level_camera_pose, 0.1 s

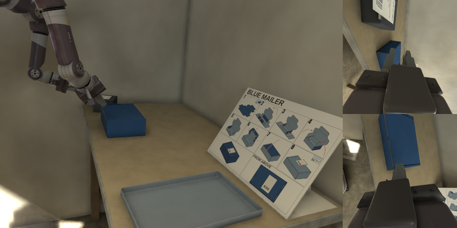R -256 275 1007, 28 66 70, 74 -61 28, 0. L -423 285 1290, 89 31 33, 34 -94 -4, 30. Base. Camera 1235, 2 29 96, 100 -8 0
R436569502528566570574439528000 L394571572589531533534406496030 B500500500

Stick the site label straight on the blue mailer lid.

L389573583589530534533406497030
